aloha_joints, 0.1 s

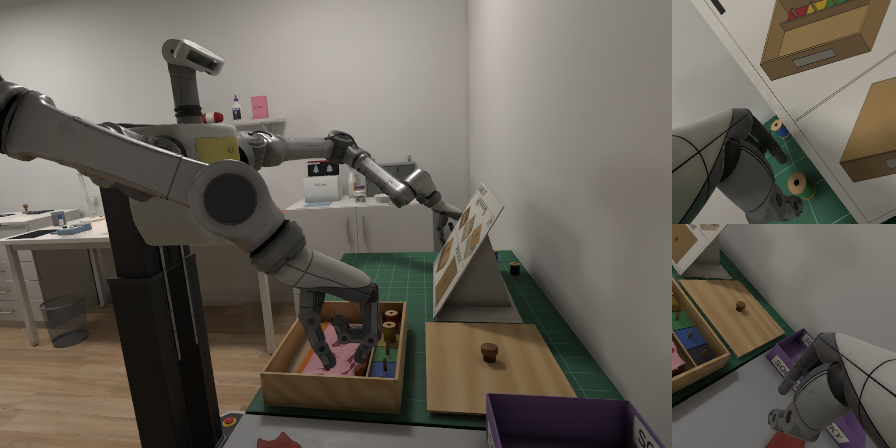R joints 30 109 -50 121 91 -27 9, 517 -516 174, 0 0 -100, 94 34 0, 10, tips 16 32 134, 17 69 135, 7 47 80, -11 43 71. L joints 65 72 -90 97 46 -37 68, 713 395 61, 0 0 -100, -100 0 0, 27, tips 14 -21 134, 16 -81 136, 7 -47 80, -11 -44 71. Torso joints 691. Base. Camera 615 -955 430, -21 96 -21, 98 20 -8
[1.137, 1.251, -1.576, 1.699, 0.803, -0.647, 1.182, 0.26, 0.014, -0.021, 0.134, 0.016, -0.081, 0.136, 0.007, -0.047, 0.080, -0.011, -0.044, 0.071, 0.521, 1.907, -0.875, 2.105, 1.594, -0.468, 0.154, 0.10, 0.016, 0.032, 0.134, 0.017, 0.069, 0.135, 0.007, 0.047, 0.080, -0.011, 0.043, 0.071, 0.691, 0.000, 0.000, 0.000]

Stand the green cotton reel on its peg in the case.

[1.099, 1.228, -1.567, 1.670, 0.762, -0.629, 1.200, 0.26, 0.014, -0.021, 0.134, 0.016, -0.080, 0.135, 0.007, -0.047, 0.079, -0.011, -0.044, 0.071, 0.520, 1.908, -0.875, 2.105, 1.594, -0.468, 0.154, 0.10, 0.016, 0.032, 0.134, 0.017, 0.069, 0.135, 0.007, 0.047, 0.080, -0.011, 0.043, 0.071, 0.691, 0.000, 0.000, 0.000]
